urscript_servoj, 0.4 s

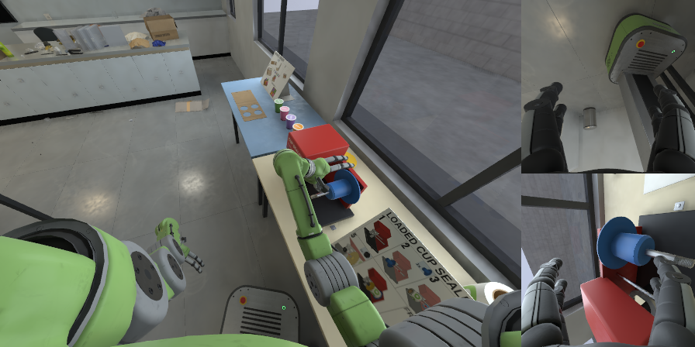R joints -26 -12 68 60 76 129 21, 551 -202 1070, 38 -74 -56, -25 50 -83, 126, tips 19 -74 147, 18 74 147, -18 75 146, -18 -74 147. L joints 47 18 7 27 23 -103 91, 212 398 620, -49 -29 -82, 26 -95 18, 126, tips 18 74 147, 18 -74 147, -18 -74 147, -18 74 147. Torso joints 755. Base. Camera 107 11 1595, 61 9 -78, 14 -99 0
servoj([-0.4480, -0.2065, 1.1857, 1.0394, 1.3180, 2.2552, 0.3750]) # right
rq_move(0) # right
set_thumb([0.019, -0.074, 0.147]) # right
set_index([0.018, 0.074, 0.147]) # right
set_middle([-0.018, 0.075, 0.146]) # right
set_ring([-0.018, -0.074, 0.147]) # right
servoj([0.8200, 0.3223, 0.1145, 0.4630, 0.3990, -1.7993, 1.5915]) # left
rq_move(0) # left
set_thumb([0.018, 0.074, 0.147]) # left
set_index([0.018, -0.074, 0.147]) # left
set_middle([-0.018, -0.074, 0.147]) # left
set_ring([-0.018, 0.074, 0.147]) # left
set_torso([0.755])
set_base([0.000, 0.000, 0.0000])

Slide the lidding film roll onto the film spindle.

servoj([-0.0429, -0.3668, 1.4618, 1.1406, 1.6202, 2.4091, -0.0598]) # right
set_index([0.018, 0.074, 0.146]) # right
set_middle([-0.018, 0.074, 0.146]) # right
set_ring([-0.018, -0.074, 0.146]) # right
servoj([0.8196, 0.3262, 0.0948, 0.4865, 0.4027, -1.8081, 1.5947]) # left
set_base([0.000, 0.000, 0.0002])
